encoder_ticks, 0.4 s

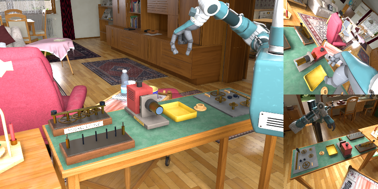R joints 114 76 -76 125 84 -97 57, 432 -270 317, 0 1 -100, 98 -18 0, 41, tips 15 19 124, 24 74 125, 6 76 125, -10 40 67, -22 39 59. Torso joints 599. Base. Camera 62 881 553, 41 -85 -34, -90 -44 -1
3345,2910,1180,3465,3007,940,2695,41,15,19,124,24,74,125,6,76,125,-10,40,67,-22,39,59,599,0,0,2048

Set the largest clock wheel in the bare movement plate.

3298,3084,1186,3455,2966,980,2578,38,15,20,124,24,72,125,6,72,125,-10,40,66,-22,39,59,599,0,0,2048
